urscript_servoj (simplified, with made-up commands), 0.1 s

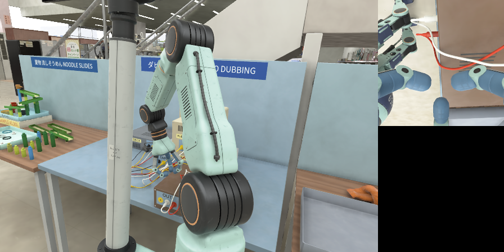R joints -51 24 111 -21 58 98, 281 273 182, 2 -33 -94, 85 -50 19, 25, tips 0 -20 133, 18 10 133, -18 10 133. Torso joints 295. Base. Camera -411 -118 622, 87 40 -29, 43 -90 4
servoj([-0.8964, 0.4144, 1.9421, -0.3684, 1.0115, 1.7097])
rq_move(210)
set_thumb([0.000, -0.020, 0.133])
set_index([0.018, 0.010, 0.133])
set_middle([-0.018, 0.010, 0.133])
set_torso([0.295])
set_base([0.000, 0.000, 0.0000])

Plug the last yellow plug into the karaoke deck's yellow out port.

servoj([-0.8059, 0.3792, 1.9573, -0.4279, 0.9721, 1.4134])
set_thumb([0.000, -0.021, 0.133])
set_index([0.018, 0.011, 0.133])
set_middle([-0.018, 0.011, 0.133])
set_base([0.000, 0.000, -0.0001])
